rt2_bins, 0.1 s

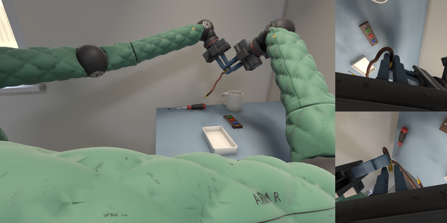R 944 -328 236, 23 76 -61, -30 -54 -78, 14. L 972 -323 233, -13 -60 -79, 3 -80 60, 9. Camera 204 -468 341, 79 48 -38, 50 -86 -4

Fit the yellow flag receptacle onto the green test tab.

0 128 128 128 128 128 128 255 128 128 128 128 128 128 254
